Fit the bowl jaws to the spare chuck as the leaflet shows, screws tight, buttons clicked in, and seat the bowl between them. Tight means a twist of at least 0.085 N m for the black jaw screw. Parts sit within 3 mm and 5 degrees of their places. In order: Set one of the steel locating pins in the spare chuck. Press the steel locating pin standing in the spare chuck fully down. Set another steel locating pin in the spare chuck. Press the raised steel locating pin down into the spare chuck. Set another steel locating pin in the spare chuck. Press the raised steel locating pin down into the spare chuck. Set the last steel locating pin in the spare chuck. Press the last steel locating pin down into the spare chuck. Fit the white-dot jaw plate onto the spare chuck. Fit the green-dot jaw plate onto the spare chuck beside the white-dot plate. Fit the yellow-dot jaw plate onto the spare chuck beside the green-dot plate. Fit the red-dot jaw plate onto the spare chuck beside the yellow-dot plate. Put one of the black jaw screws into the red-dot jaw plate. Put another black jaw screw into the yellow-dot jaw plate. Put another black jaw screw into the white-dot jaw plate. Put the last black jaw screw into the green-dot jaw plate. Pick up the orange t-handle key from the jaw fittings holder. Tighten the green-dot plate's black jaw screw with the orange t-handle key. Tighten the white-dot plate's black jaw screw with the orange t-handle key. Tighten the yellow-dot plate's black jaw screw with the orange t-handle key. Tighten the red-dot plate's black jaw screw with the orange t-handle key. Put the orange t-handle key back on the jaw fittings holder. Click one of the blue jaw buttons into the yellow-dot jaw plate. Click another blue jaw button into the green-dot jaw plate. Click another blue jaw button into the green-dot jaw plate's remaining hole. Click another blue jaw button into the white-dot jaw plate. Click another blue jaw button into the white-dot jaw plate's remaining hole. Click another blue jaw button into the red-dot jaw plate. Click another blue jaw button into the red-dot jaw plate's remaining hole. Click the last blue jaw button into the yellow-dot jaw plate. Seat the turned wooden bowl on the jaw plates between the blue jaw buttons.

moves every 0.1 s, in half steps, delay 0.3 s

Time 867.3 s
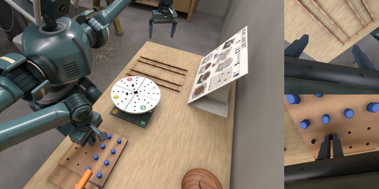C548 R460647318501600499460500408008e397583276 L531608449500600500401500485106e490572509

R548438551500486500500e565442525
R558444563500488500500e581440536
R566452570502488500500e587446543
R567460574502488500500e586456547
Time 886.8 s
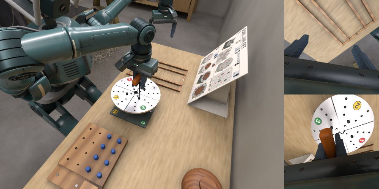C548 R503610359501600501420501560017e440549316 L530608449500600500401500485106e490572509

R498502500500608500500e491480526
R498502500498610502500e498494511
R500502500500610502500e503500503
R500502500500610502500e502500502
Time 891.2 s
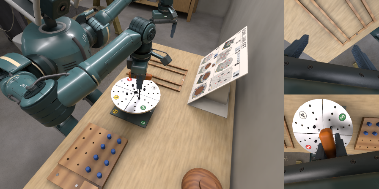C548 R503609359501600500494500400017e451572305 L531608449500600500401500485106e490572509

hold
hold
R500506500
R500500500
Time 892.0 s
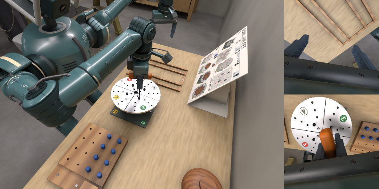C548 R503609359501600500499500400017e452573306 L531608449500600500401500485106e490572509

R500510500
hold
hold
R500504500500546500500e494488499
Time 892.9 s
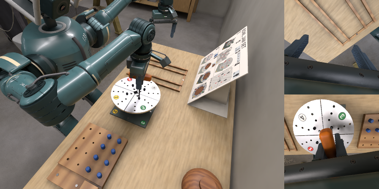C548 R503610359501600500459500409017e451571306 L530608449500600500401500485106e490572509

R500504500500616500500
R500504500500616500500e487474507
R498504500500616500500
R498504500500616500500
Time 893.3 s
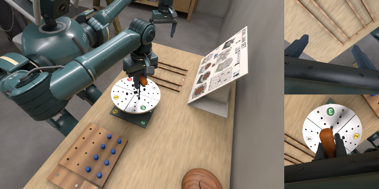C548 R503610359501600500406501467017e449566306 L530608449500600500401500485106e490572509

R498504500500616500500
R498504500500616500500e488472513
R498504500500614502500
R498504500500614502500
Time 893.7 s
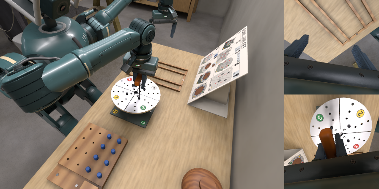C548 R503610359501600500407501538017e447562308 L531608449500600500401500485106e490572509

R498504500500616502500e486470519
R498504502500616500500
R498504502500616500500
R498502502500614502500
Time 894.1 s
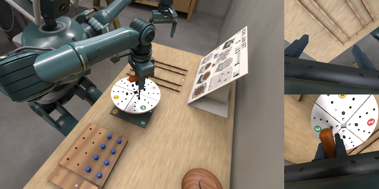C548 R503610359501600500464500593017e444557310 L531608449500600500401500485106e490572509

R498502502502614502500
R498502502500616502500e486468530
R498502502500616500500
R498502502500614502500
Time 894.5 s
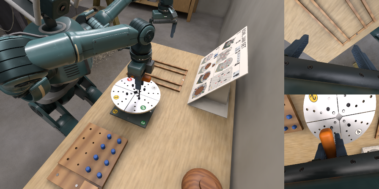C548 R503610359501600500544499590017e441551314 L530608449500600500401500485106e490572509

R498502502502614502500
R498502502502614502500
R498502502500614500500e491484524
R498500502500606502500
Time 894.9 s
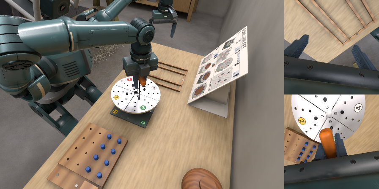C548 R503610359501600500596499528017e438544320 L530608449500600500401500485106e490572509

R498492502502558502500
R498486502502500502500
R498486502500444500500
R502494498500408500500
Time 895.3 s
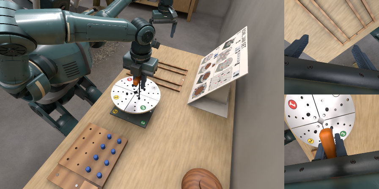C548 R503610359501600499587499451017e436540326 L531608449500600500401500485106e490572509

R502500498500390500500
R500500498500388500500
R500500500500388500500
R500500500500388500500e513526475
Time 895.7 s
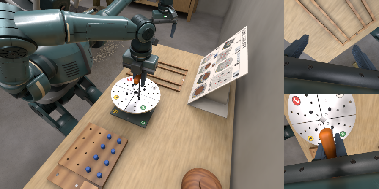C548 R502608359501600500597499477017e437542323 L531608449500600500401500485106e490572509

R500502500500388500500
R500500500500388498500
R500500498500388500500
R502502498500388500500
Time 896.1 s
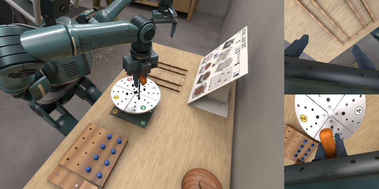C548 R502608359501600500578499562017e441550315 L531608449500600500401500485106e490572509

R502502500500388500500e513524485
R500500500500388500500
R500500500498388500500e507514492
R500502500500388500500
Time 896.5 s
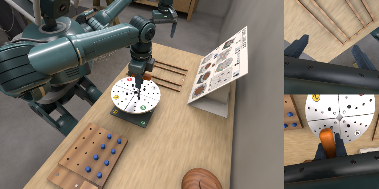C548 R502608359501600501519499598017e443555311 L531608449500600500401500485106e490572509

R500500502500386500500
R500500500500388500500e512524489
R500500500500388500500
R500500500500388500500
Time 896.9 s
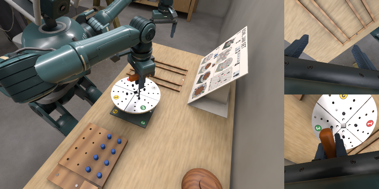C548 R503609359501600500443500582017e445559309 L531608449500600500401500485106e490572509

R500502500498388500500
R500502500498388500500e509520496
R500500502498386502500
R500500502500386502500
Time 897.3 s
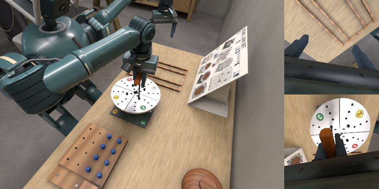C548 R502609359501600501401501516017e448564307 L531608449500600500401500485106e490572509

R500500500500388502500
R500500498500388500500e507518496
R500500500500388500500
R500502500500394500500e504506499
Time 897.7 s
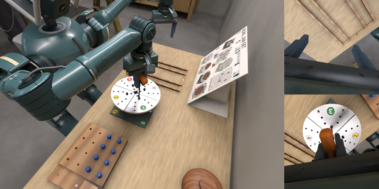C548 R503609359501600500421501439017e450569306 L531608449500600500401500485106e490572509

R500508500500432500500
R500510500500474500500
R500510500
hold
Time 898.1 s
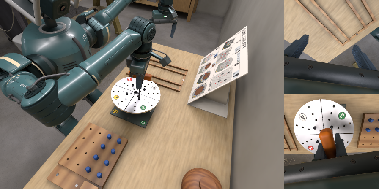C548 R503609359501600500487501401017e452572306 L531608449500600500401500485106e490572509

hold
R500504500500546500500
R500504500500590500500
R500504500500614500500e491478504
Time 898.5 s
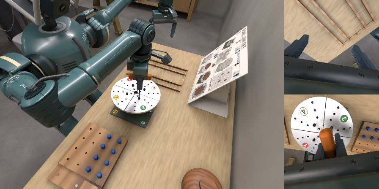C548 R503610359501600501499501400017e452573305 L530608449500600500401500485106e490572509

R500504500500616500500
R500504500500616500500
R500504500500616500500e489476506
R498504500500618500500
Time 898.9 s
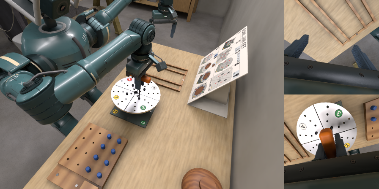C548 R503610359501600500442501419017e450570306 L530608449500600500401500485106e490572509

R498504500500618500500
R498504500500616500500e488474509
R498504500500616500500
R498504500500616500500
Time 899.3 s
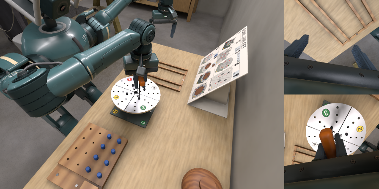C548 R503610359501600500401501487017e448565307 L531608449500600500401500485106e490572509

R498504500502616502500e488472513
R500504500502616502500
R498504502500616500500
R498504502500616500500
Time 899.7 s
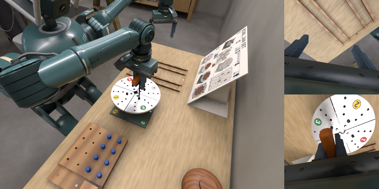C548 R503610359502600500423501564017e446560308 L531608449500600500401500485106e490572509

R498504502500616500500
R500502500502616502500e487470523
R500502502500616502500
R498502502500616500500
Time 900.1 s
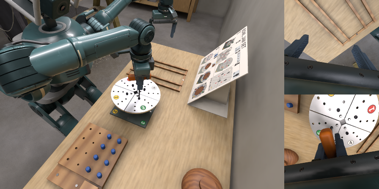C548 R502610359502600500495500600017e443554311 L530608449500600500401500485106e490572509

R498502502500614500500
R498502500502614500500e484470530
R498502502502614502500
R498502502500614502500
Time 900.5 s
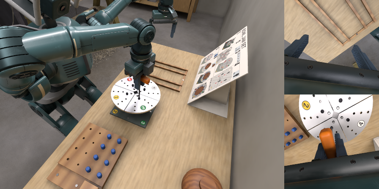C548 R503610359501600500570499572017e440548316 L531608449500600500401500485106e490572509

R498502502500614502500e493484524
R498502502502616502500
R498500502502606502500
R498492502
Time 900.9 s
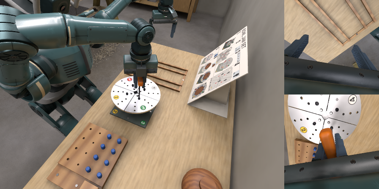C548 R503610359501600500600499498017e437542323 L531608449500600500401500485106e490572509

R498486502500500502500
R498486500500444502500
R500494498500406500500
R502500500500390500500
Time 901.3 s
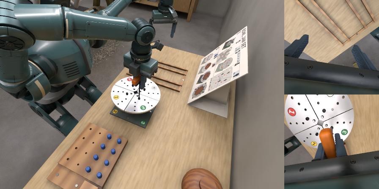C548 R503610359501600500583499445017e435539328 L531608449500600500401500485106e490572509

R502500500500388500500
R500500500500388500500
R500500498500388498500
R500500498500388500500
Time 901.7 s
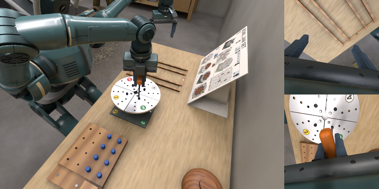C548 R502609359500600500600500507017e437543322 L531608449500600500401500485106e490572509

R500500500500388500500e514526479
R502502500500388500500
R500500500500388500500
R500502500500388500500
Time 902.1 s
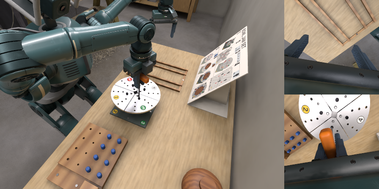C548 R502608359501600500564499577017e440549315 L531608449500600500401500485106e490572509

R500500500500388500500e513524485
R500502500500388500500e509514492
R500500500500388500500
R500500500500388500500
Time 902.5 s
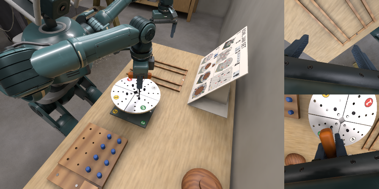C548 R502609359501600501489499599017e443555311 L531608449500600500401500485106e490572509

R500500500498388500500
R500502500498388500500e511522494
R500502500500386500500
R500500500500386502500
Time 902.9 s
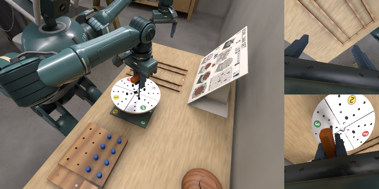C548 R502609359501600500415501553017e446561308 L531608449500600500401500485106e490572509

R502500500500388500500
R502500502500388500500e512518498
R500500500500388500500
R500500500498388500500
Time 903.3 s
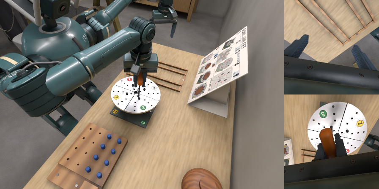C548 R502609359501600500401501485017e448565307 L531608449500600500401500485106e490572509

R500502500498388502500
R500502502498388502500
R500502500500394500500e504508499
R498508500500432500500
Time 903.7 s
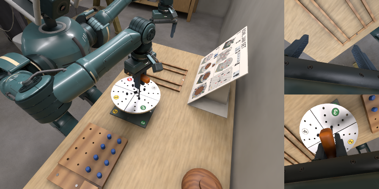C548 R503609359501600500442501419017e450569306 L531608449500600500401500485106e490572509

R498510500500474500500
R500510500
hold
R500504500500500502500
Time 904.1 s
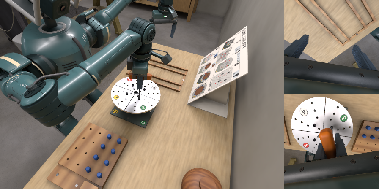C548 R503610359501600500498500400017e452572306 L531608449500600500401500485106e490572509

hold
R498504500500508500500
R498504500500546500500
R500504500500588500500e490480502
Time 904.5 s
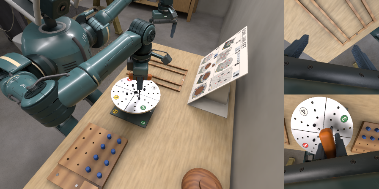C548 R503610359501600500499500400017e452573305 L531608449500600500401500485106e490572509

R500504500500610502500
R500504500500616502500
R498504500500616500500
R498504500500616500500e487474505
